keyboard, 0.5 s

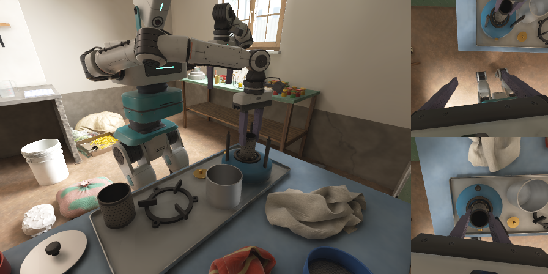R 152 295 603, 0 100 0, -85 0 -52, 49. L 64 144 846, 0 100 0, -63 0 -78, 128. Camera 422, 0 43 90, 100 0 0

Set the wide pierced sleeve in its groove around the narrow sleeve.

R> r9 z17
